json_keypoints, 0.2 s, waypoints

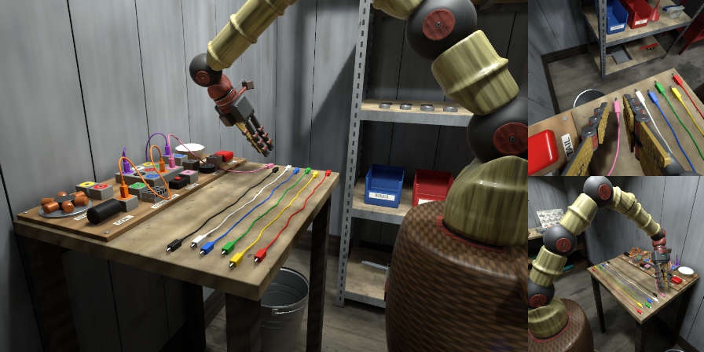R 595 -192 68, -33 -52 -79, -91 39 12, 25. Base. Camera 192 737 310, 37 -87 -31, -92 -39 0
{"arm": {"points": [634.7, -129.8, 163.1, 615.4, -200.6, 65.6, 574.7, -183.0, 71.1]}, "base": [0.0, 0.0, 0.000]}

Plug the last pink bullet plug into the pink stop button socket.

{"arm": {"points": [634.8, -124.2, 140.8, 612.0, -202.7, 50.2, 570.8, -188.0, 58.8]}, "base": [-0.1, 0.0, 0.000]}
